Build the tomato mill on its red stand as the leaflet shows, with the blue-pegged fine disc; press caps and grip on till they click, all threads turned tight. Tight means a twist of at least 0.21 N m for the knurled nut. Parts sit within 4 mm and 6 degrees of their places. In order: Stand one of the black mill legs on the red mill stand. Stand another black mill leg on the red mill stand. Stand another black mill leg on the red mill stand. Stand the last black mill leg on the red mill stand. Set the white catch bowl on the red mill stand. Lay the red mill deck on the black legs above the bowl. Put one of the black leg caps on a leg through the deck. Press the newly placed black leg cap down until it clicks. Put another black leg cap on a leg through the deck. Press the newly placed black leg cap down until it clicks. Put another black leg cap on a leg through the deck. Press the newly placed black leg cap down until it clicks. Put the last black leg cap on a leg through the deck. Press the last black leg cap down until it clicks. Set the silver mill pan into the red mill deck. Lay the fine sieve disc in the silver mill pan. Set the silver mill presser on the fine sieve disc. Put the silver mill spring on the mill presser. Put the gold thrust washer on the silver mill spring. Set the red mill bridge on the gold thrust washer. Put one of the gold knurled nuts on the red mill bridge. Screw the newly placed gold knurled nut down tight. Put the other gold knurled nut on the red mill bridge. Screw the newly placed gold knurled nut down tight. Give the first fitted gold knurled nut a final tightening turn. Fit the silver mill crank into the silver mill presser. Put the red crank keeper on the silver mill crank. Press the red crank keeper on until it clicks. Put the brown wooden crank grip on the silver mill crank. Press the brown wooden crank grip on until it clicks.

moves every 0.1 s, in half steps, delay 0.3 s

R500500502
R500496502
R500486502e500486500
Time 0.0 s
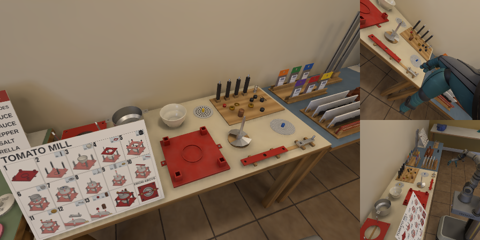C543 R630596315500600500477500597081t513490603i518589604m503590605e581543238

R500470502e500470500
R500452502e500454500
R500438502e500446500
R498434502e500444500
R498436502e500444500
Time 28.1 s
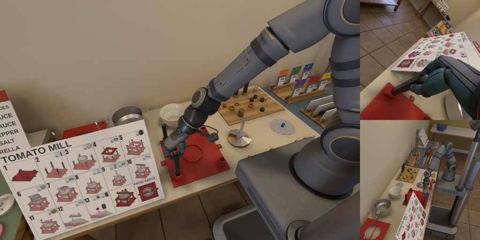C543 R491618330500600500405500470005t513527604i513550605m506538552e569516328

R502508507497500497500
R500514506
R502516505496500499500
R501518503
R502520501
R502522501
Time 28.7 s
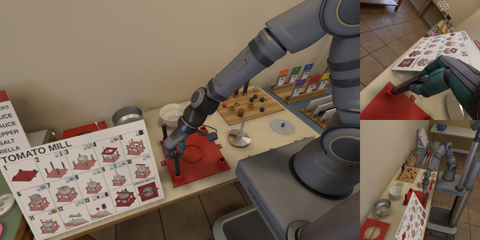C543 R491619330501600499405501469005t513527604i513550605m506538552e568517329

R502526501
R502528501
R502530501
R501526503
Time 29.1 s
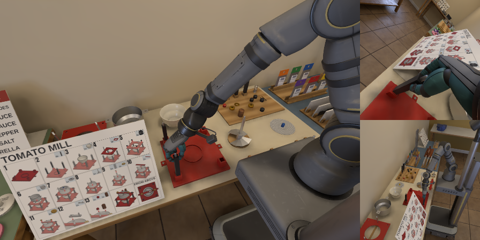C543 R491623330501600498405501470005t513527604i513550605m506538552e567519332

R501520503
hold
R502506501
R502502501
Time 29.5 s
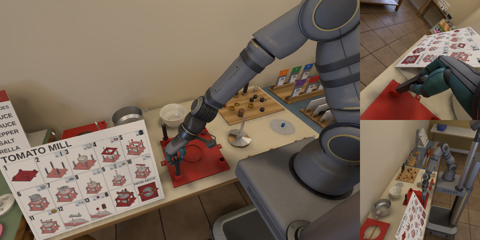C543 R491627330501600498405501469005t513527604i513550605m506538552e565521336

R502500501
hold
hold
Rt501506499i501495499
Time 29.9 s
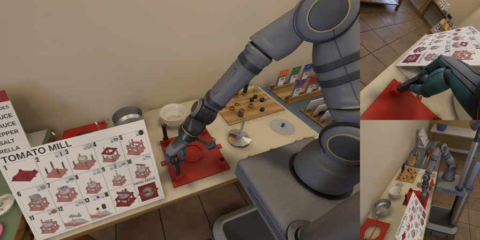C543 R491629330501600498405501469005t513527604i513550605m506538552e565522337

Rt500501500i500499500
R502496501t500499500i500501500
Rt500498500i500501500
Rt500498500i500502500
Rt500497500i500503500
Rt500492500i500508500m500499504
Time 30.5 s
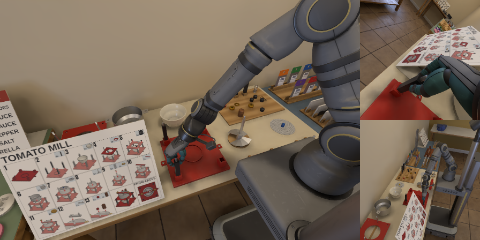C543 R491629330501600498405501469008t513525605i513552606m506538552e565522337

R501500503t500493500i500508500m500498506
R502492505t500500499i500502500m499499507
R505472510500502500500t500497500i500504500m499500505
R510448520500506500500t500496500i500505500m500500504
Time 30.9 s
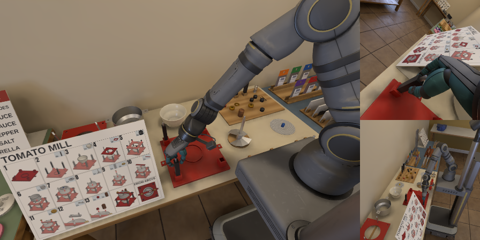C543 R491628330501600498405501469017t513519605i513559606m506537555e565522336

R522432541500514500500i499505500m500500502
R536432568500522500500m500500502
R551448596500532500500
R562468619500538500500
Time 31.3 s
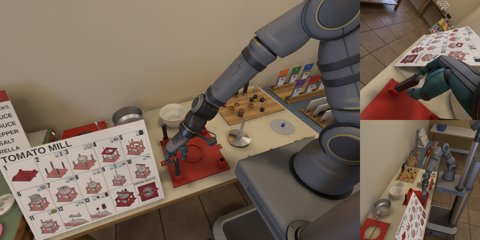C543 R492622333501600498404501472022t513516605i513564606m505536561e568518332

R570484633500542500500
R573490638501542498500
R577492637501542498500
R582494635501544498500
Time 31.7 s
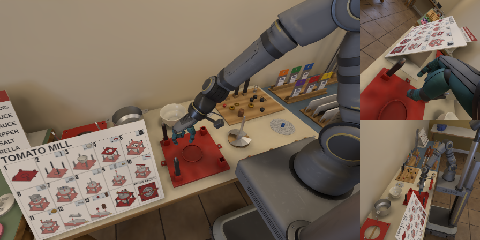C543 R501616349501600498400500490023t513515605i512564606m505536562e575514329

R585494632503544499500
R588494630502544501500
R588494629502544501500
R588494628502544501500
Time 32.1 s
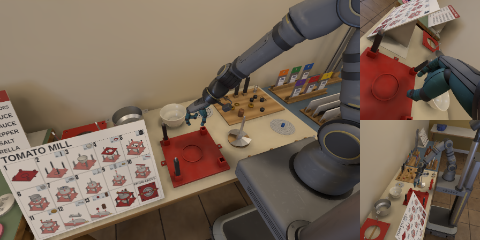C543 R513615370501600498401501514023t513515605i512564606m505536562e580514330

R588494628501544498500
R588494628501546498500e503510529
R590494631501546498500e500514532
R588494628503546499500
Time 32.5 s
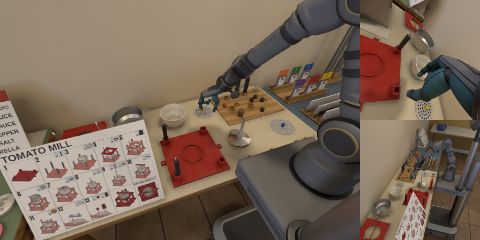C543 R528614390500600498407500537023t513515605i512564606m505536562e583515334

R588492630503546499500
R588492630503544499500
R586492630502546501500
R588494630502546501500
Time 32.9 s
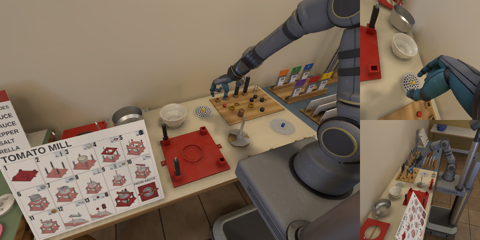C543 R542613410500600499419501559023t513515605i512564606m505536562e583517339

R587494628502546501500
R586494630503546499500
R586494630503546499500
R583498627503544499500
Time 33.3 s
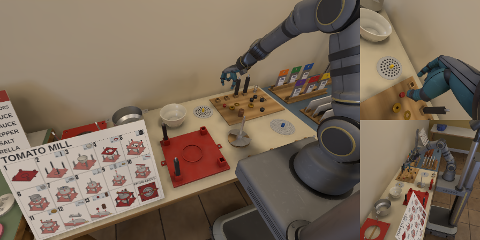C543 R556612430500600499436501577023t513515605i512564606m505536562e582522347

R577510618503542499500
R568522602503536499500
R551528579503528499500
R536526555502520501500
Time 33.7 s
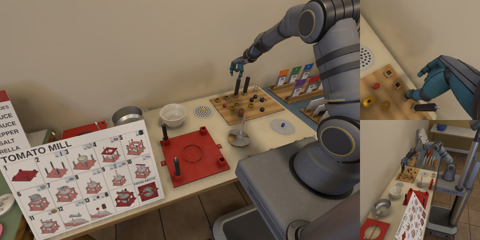C543 R570612450500600499456501590023t513515605i512564606m505536562e581531357

R518518532
hold
hold
R502500501
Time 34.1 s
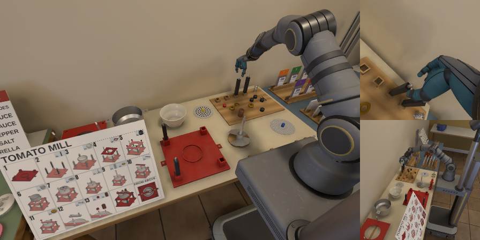C543 R577616460500600499469501595023t513515605i512564606m505536562e581540364

hold
hold
hold
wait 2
R501500498
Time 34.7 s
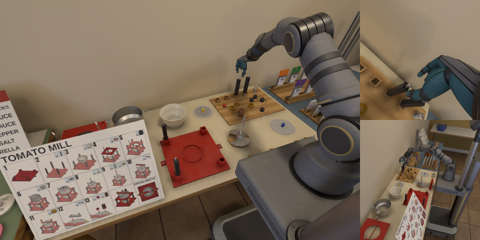C543 R577616461500600500469500595023t513515605i512564606m505536562e581540364

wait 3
R500528500t500503500i500497500
R500554500t500506500i500493500
R500572500t500506500
R500568500t499506500i500493500e500532519
R500552500t499505500i500493500
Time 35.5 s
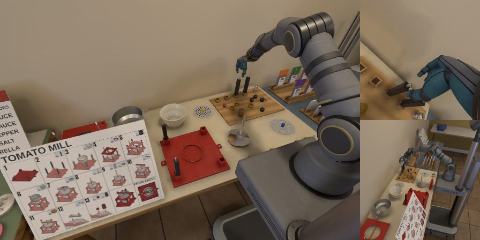C543 R577618460500600500469500595022t513516605i512563606m505536562e582542365

R502534501t500505500i501493500
Rt500505500i501493500
R500508500t500505500i501493500
Ri500496500
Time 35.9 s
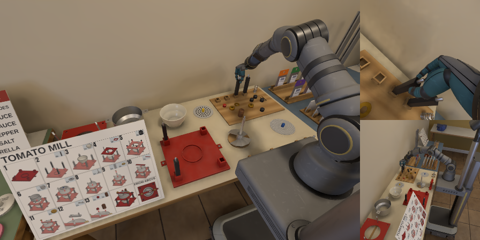C543 R577628461500600500469500595010t512523605i513555606m505536562e582546367

Rt501505499i501494498
Rt501509497i501490496m500500498
Rt501512496i502488495m500500497
hold
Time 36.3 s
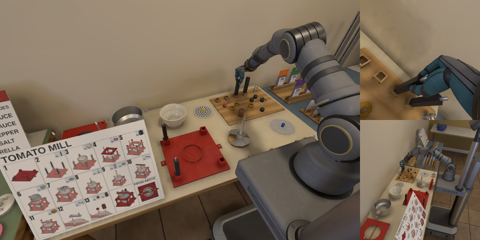C543 R577630461500600500469500595006t512525605i513550606m505536562e582546368

Rm500500497
hold
Rm500500497
R502492501
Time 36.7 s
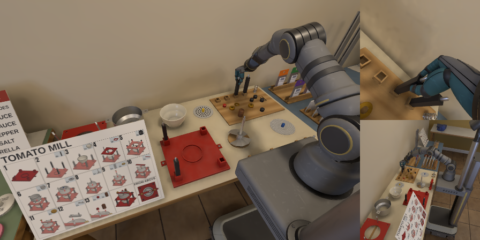C543 R577630461500600500469500595005t512526605i513549606m505537559e582546368

R502476501
R501450498m500500498
R498422495
R489412483
R474418465m500500498
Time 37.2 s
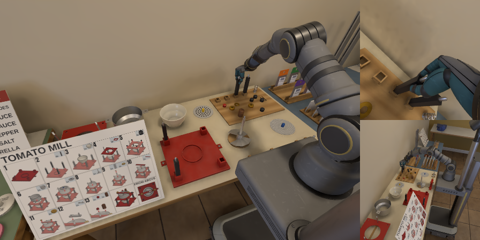C543 R577627461500600500469500595005t512526605i513549605m505537556e582545367

R455440440
R435466414
R423486394t502511496m500501499
R414500383
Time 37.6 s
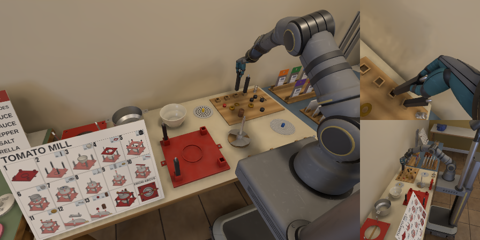C543 R574615456500600500469500595005t512526605i513549605m505537554e579536361

R413506378
R412510376
R412510376
R411510378
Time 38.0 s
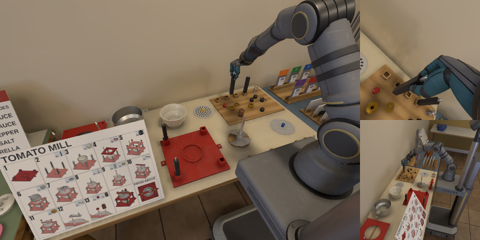C543 R560613440500600501469499595005t513526604i513549605m505538553e575525349

R411510378
R413510380
R413510380
R413508380
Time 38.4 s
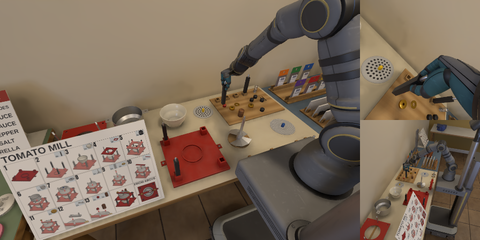C543 R546615421500600500469500595005t513526604i513549605m505538553e570519336

R416510384
R420508389
R431506406500500500500
R445504426
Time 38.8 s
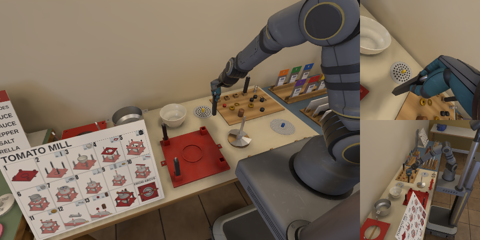C543 R532616402500600500470500595005t513526604i513549605m505538553e562518322

R464502451
R480500474
hold
hold
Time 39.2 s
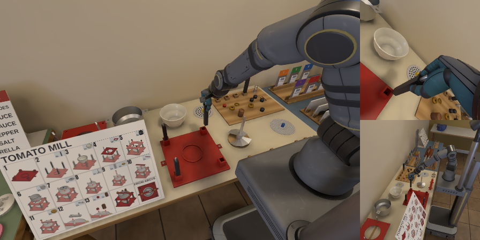C543 R522617389500600500470500595005t513526604i513549605m505538553e556520309

hold
R502500501
hold
R505508504501502503500
R505514504500504506500
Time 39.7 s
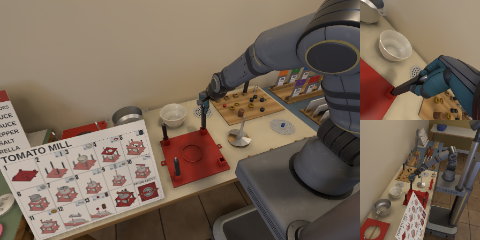C543 R520617388500600500470500595005t513526604i513549605m505538553e555521308

R505518504
R503518503501502504500
R503520503
R504522501
R504524501
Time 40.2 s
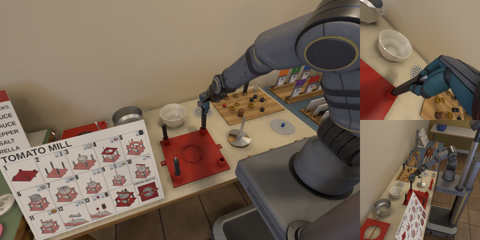C543 R521619388498600500471499596005t513526604i513549605m505538553e556520311

R502526501
R501528503
R501530503
R501526503
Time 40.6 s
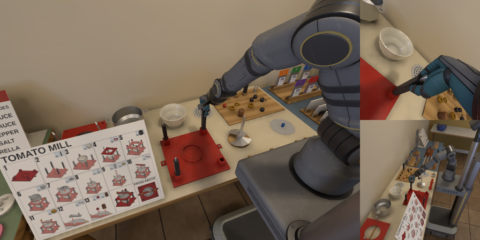C543 R521623388497600501471498596005t513526604i513549605m505538553e555521314

R502520501
R500512500
R502506501
hold
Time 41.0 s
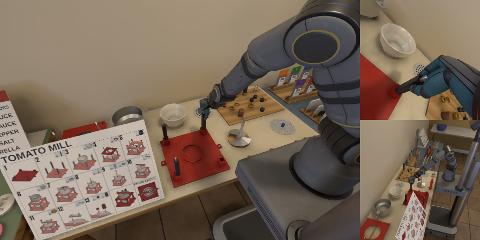C543 R521628388497600501471498596005t513526604i513549605m505538553e554522317

hold
hold
hold
hold
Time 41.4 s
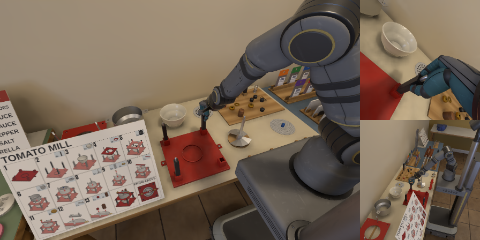C543 R521629388497600501471498596005t513526604i513549605m505538553e554522318

hold
R501502503
hold
hold
R502500501
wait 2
Rt500506499i500495498
Rt499500500i500499500
Rt500499500i500501500
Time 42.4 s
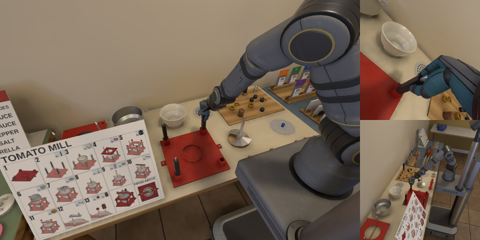C543 R521629388497600501471498596007t513525604i513550606m505538553e554522318

Rt500498500i500501500
Rt500498500i500502500
Rt500497500i500503500
Rt500492500i500511500m500499503
Rt500494500
Rm500499506
Rt500499500m500500505
R503492503t500498500i499502500m500500505
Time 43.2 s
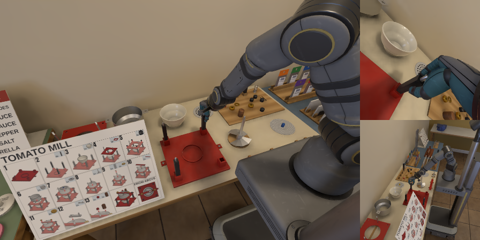C543 R521629388497600501471498596016t513519604i513557606m505537554e554522318

R506472506t500497500i499503500m500500504
R515450518i500502500
R530432536
R550432556
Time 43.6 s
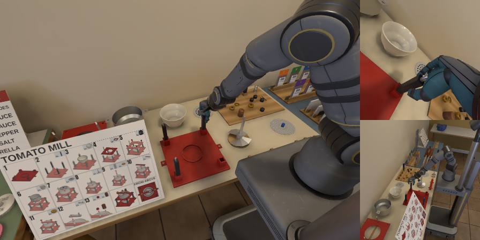C543 R521629388497600501471498596021t512516604i513563606m505537560e555522318

R572448580
R588466599499500497500
R597478610
R599484615
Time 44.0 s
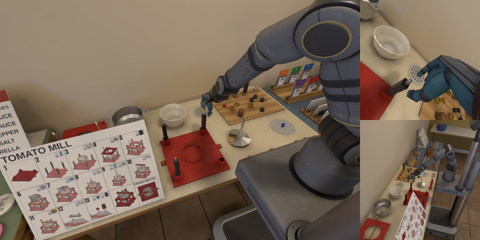C543 R526619394497600501471498596024t512514604i513564606m505537562e561518318

R601486616e563506586
R601488616e556512581
R601488616500498500500e550520575
R601490616e544526573
